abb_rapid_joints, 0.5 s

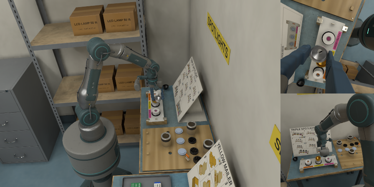R joints -24 16 115 0 50 -62, 450 181 131, -1 -1 -100, -100 7 1, 49. Torso joints 101. Base. Camera 389 -1159 1183, -2 80 -60, 99 -5 -10
MoveAbsJ [-23.5,16.2,115.1,-0.4,49.5,-62.2], vmax, fine, tool0;
g_MoveTo 48.9;
Set_torso [101.3];
Set_base [0.0,0.0,0.0];

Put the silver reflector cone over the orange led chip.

MoveAbsJ [-35.9,22.9,106.1,0.5,51.6,-50.5], vmax, fine, tool0;
g_MoveTo 44.4;
Set_base [0.0,-0.2,0.0];
